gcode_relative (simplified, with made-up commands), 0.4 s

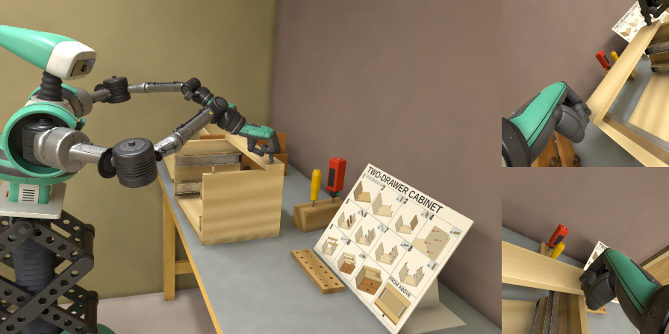R 672 -228 250, 35 -8 -93, 91 -23 36, 0, tips 21 44 81, 17 50 125, 6 44 74, -10 40 66, -22 39 60. L 646 135 251, 29 -17 -94, -82 46 -34, 0, tips 21 -44 80, 17 -49 125, 6 -43 74, -10 -40 66, -22 -39 60. Base. Camera 204 -1506 646, 29 91 -30, 96 -29 5

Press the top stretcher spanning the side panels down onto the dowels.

T1 G91 G1 X-0.7 Y0.2 Z5.3
T1 M100 (index) 0.7 -1.4 -0.9
T2 G91 G1 X-0.5 Y0.1 Z2.0
T2 M100 (index) 0.9 0.5 0.2
